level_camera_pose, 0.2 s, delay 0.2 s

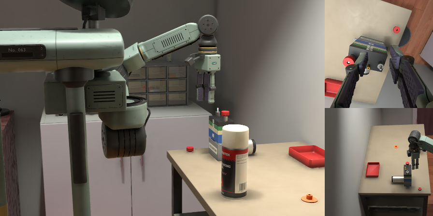R 153 273 1533, 0 100 0, -46 0 89, 40. Base. Camera 486, 0 20 98, 100 1 0
R538568633500600500454500589040 B500500500

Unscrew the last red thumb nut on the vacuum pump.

R551571621500600500495500600040
